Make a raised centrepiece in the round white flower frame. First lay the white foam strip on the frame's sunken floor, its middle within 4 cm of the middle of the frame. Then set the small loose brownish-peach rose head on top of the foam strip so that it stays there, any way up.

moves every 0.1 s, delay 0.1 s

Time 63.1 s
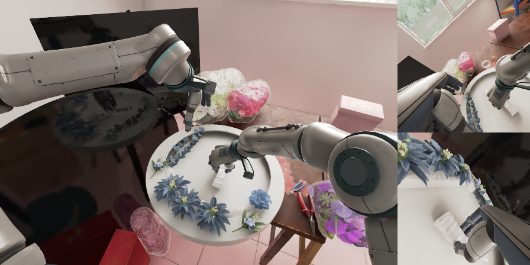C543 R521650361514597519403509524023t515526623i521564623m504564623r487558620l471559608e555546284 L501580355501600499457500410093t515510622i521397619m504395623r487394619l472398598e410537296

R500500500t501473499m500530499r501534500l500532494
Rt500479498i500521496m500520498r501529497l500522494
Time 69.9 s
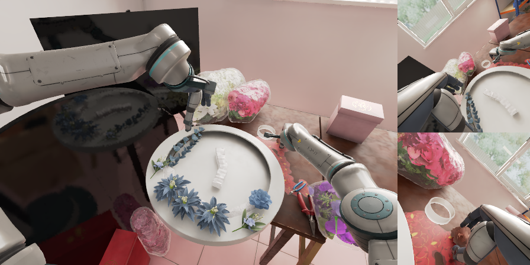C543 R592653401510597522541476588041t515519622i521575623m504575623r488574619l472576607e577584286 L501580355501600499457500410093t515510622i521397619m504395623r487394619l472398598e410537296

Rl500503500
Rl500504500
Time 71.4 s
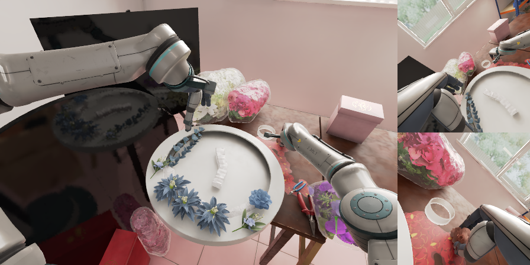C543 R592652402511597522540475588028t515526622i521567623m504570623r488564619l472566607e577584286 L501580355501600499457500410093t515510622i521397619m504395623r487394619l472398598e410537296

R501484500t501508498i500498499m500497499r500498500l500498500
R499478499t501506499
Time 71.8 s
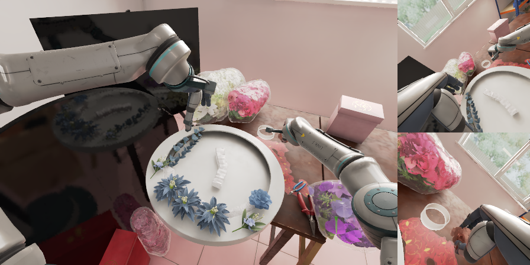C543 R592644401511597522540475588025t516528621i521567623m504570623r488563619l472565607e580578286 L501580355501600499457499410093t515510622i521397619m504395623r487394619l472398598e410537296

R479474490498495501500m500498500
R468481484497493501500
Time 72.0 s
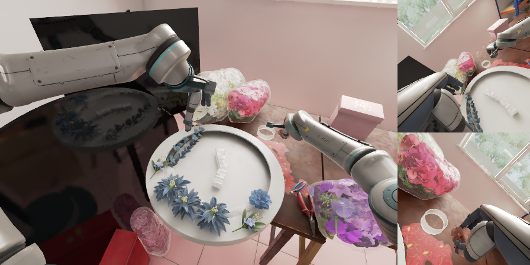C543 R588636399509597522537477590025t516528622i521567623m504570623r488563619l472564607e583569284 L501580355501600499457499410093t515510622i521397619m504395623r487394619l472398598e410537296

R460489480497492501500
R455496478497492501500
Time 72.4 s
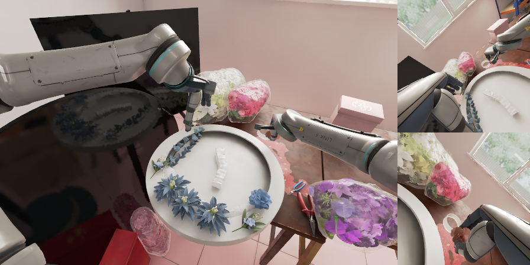C543 R571633391506598519527480594025t516528622i521567623m504569623r488562619l472564607e586561281 L501580355501600499457499410093t515510622i521397619m504395623r487394619l472398598e410537296

R454500478497491501500
R455500478497492501500
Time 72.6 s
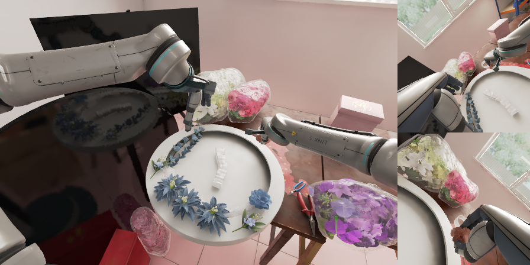C543 R561634386504598517521482596024t516529622i521567623m504569623r488562619l472564607e586557280 L501580355501600499457499410093t515510622i521397619m504395623r487394619l472398598e410537296

R454501478497492501500
R454501478497492501500
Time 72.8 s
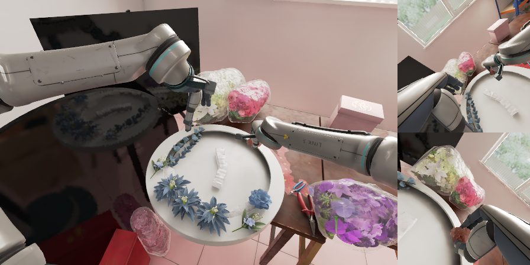C543 R548634380502599515514485598024t516529622i521567623m504569623r488562619l472564607e584553279 L501580355501600499457499410093t515510622i521397619m504395623r487394619l472398598e410537296

R455500479497492501500
R458500480497492501500e494497502
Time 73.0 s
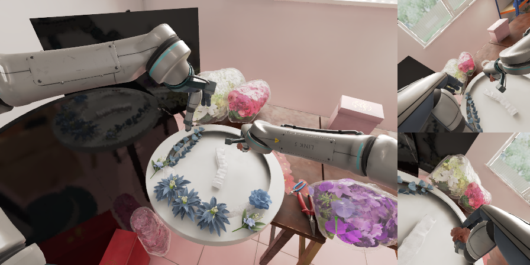C543 R540634376501599514509486599024t516529622i521567623m504569623r488562619l472564607e583552279 L501580355501600499457499410093t515510622i521397619m504395623r487394619l472398598e410537296

R462502482498494501500e493499503
R469505485499497501500
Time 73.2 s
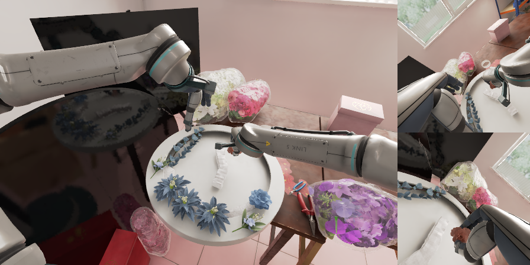C543 R529634371500599512503488599024t516529622i521567623m504569623r488562619l472564607e580551280 L501580355501600499457500410093t515510622i521397619m504395623r487394619l472398598e410537296

R478508490t499504499l500499500
R487510494
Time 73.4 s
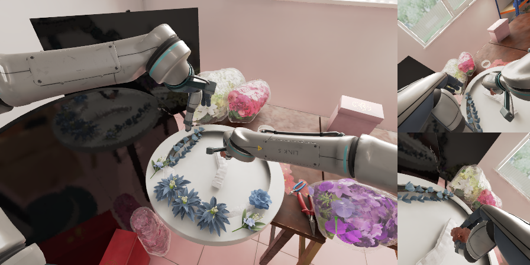C543 R525635369499599512502488599024t516529622i521567623m504569623r488562619l472564607e579551281 L501580355501600499457499410093t515510622i521397619m504395623r487394619l472398598e410537296

R494507497
hold
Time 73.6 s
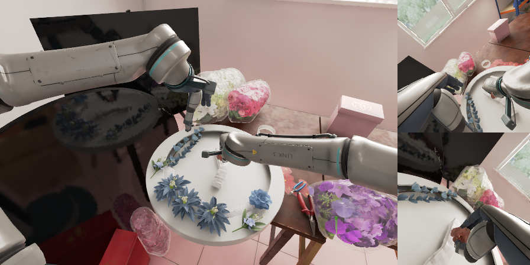C543 R523637368499599512502488599024t515529622i521567623m504569623r488563619l472564607e578551282 L501580355501600499457499410093t515510622i521397619m504395623r487394619l472398598e411537296

hold
hold
R499506500
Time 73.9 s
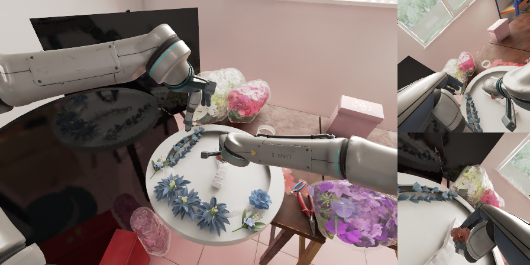C543 R523637368499599512502488599024t515529621i521567623m504569623r488563619l472564607e577551282 L501580355501600499457500410093t515510622i521397619m504395623r487394619l472398598e410537296

R498512500
R498513500
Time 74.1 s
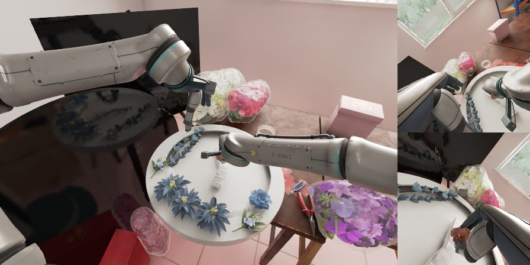C543 R522639368499599512502488599024t515529621i521567623m504569623r488563619l472563607e577553283 L501580355501600499457500410093t515510622i521397619m504395623r487394619l472398598e410537296

R499511500
R500509500
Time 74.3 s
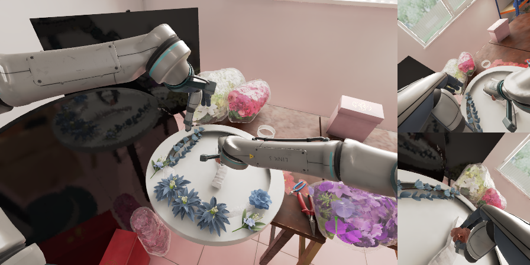C543 R522641368499599511502489599024t515529621i521567623m504569623r488563619l472563607e576553283 L501580355501600499457499410093t515510622i521397619m504395623r487394619l472398598e410537296

R500506500
hold
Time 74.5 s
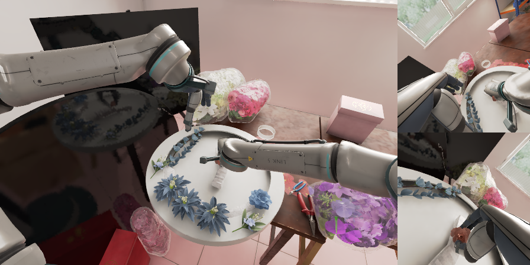C543 R522643368499599511502489599024t515529621i521566623m504569623r488563619l472563607e576555284 L501580355501600499457500410093t515510622i521397619m504395623r487394619l472398598e410537296

R500501500
hold
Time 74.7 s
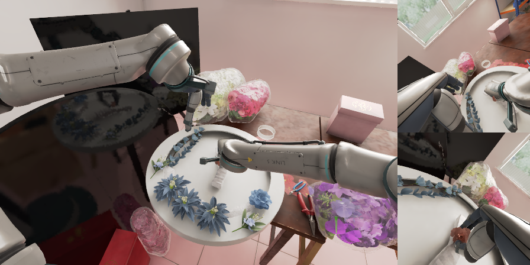C543 R522644368499599512502488599023t515529621i521566623m504569623r488563619l472563607e576555284 L501580355501600499457500410093t515510622i521397619m504395623r487394619l472398598e410537296

hold
R500499500
R500498500t500501500i500499500m500499500
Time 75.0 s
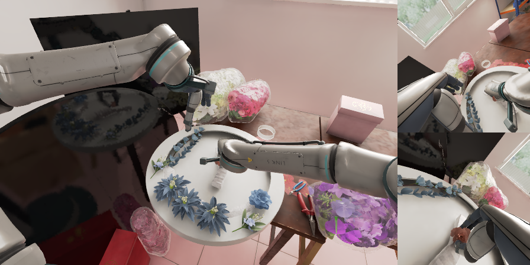C543 R522644368499599512502488599023t515529621i521566623m504569623r488563619l472563607e576555284 L501580355501600499457500410093t515510622i521397619m504395623r487394619l472398598e410537296

R500497500t500499500i500501500m500501500r500501500l500501500
R500495500t500497500i500504500m500504500r500504500l500504500
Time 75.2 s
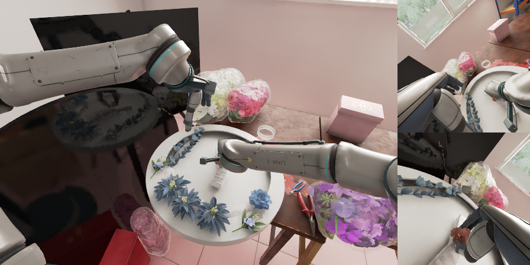C543 R522644368499599512502488599024t515529622i521566623m504569623r488563619l472563607e576555284 L501580355501600499457500410093t515510622i521397619m504395623r487394619l472398598e410537296

R500488500t500495500i500506500m500506500r500506500l500506500
R500480499t500483500i500516500m500516500r500517500l500515499
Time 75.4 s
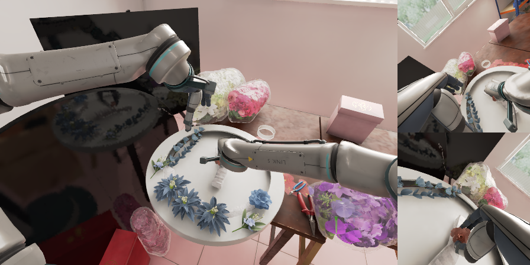C543 R522642368499599512502488599028t515527622i521569623m504571623r488565619l472566607e576553283 L501580355501600499457499410093t515510622i521397619m504395623r487394619l472398598e410537296

R500471499t500478501i500520500m500518500r500524500l500518498
R501464498t500482500l500515498
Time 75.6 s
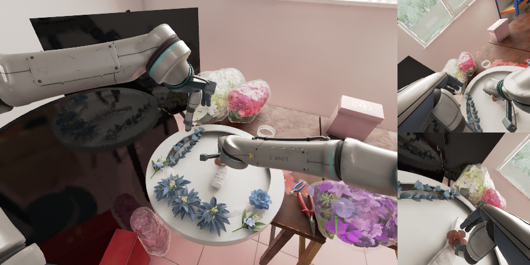C543 R522637367499599512502488599045t515519622i521577623m504580623r488574620l472574607e577550281 L501580355501600499457499410093t515510622i521397619m504395623r487394619l472398598e410537296

R502462492t500491500r500512500l500513497
R503464484
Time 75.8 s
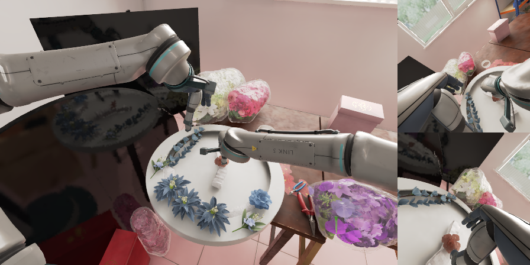C543 R522631367499599512502488599065t515508622i521587623m504588623r488586620l472583606e577547280 L501580355501600499457500410093t515510622i521397619m504395623r487394619l472398598e410537296

R504473478
R504482476
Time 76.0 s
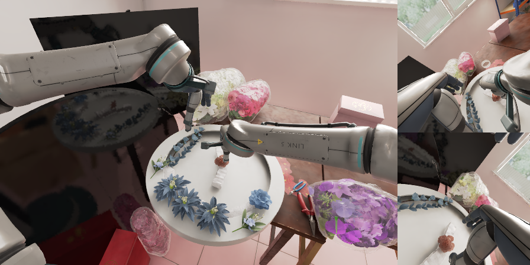C543 R523621363499599512502488599069t515506622i521590623m504590623r488590620l472590604e581540274 L501580355501600499457499410093t515510622i521397619m504395623r487394619l472398598e410537296

R504489479e512490486
R503493483e510494489
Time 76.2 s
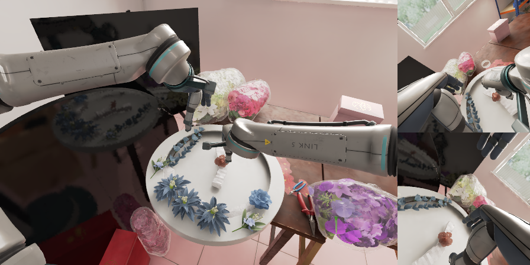C543 R524618359499599512502488599069t515505622i521590623m504590623r488591620l472590604e582538273 L501580355501600499457500410093t515510622i521397619m504395623r487394619l472398598e410537297

R502497490
R501499497
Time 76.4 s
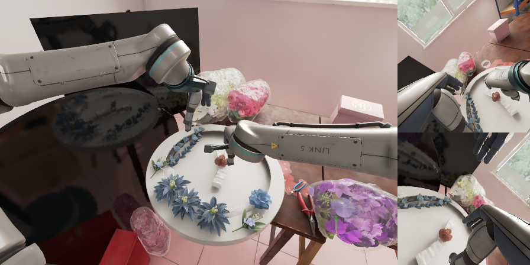C543 R524617355499599512502488599069t515505622i521590623m504590623r488591620l472590604e584537270 L501580355501600499457499410093t515510622i521397619m504395623r487394619l472398598e410537296

hold
hold
